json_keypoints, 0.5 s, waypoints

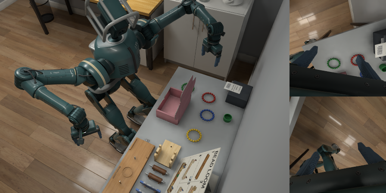R 222 -451 80, 1 0 -100, -52 -85 0, 104. L 448 328 161, 0 0 -100, 93 -36 0, 104. Base. Camera 853 -680 1127, -43 45 -78, 77 63 -6
{"right": {"points": [220.9, -451.0, 200.3, 254.3, -398.4, 80.5, 189.8, -504.3, 80.1]}, "left": {"points": [448.0, 327.9, 280.8, 505.7, 305.5, 160.8, 389.8, 349.5, 160.8]}, "base": [0.0, 0.0, 0.000]}

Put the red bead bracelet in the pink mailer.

{"right": {"points": [220.7, -450.9, 200.6, 254.3, -398.2, 80.8, 189.7, -504.1, 80.4]}, "left": {"points": [447.5, 328.1, 280.9, 505.4, 305.6, 161.0, 389.5, 349.7, 160.9]}, "base": [40.1, -49.3, 0.006]}
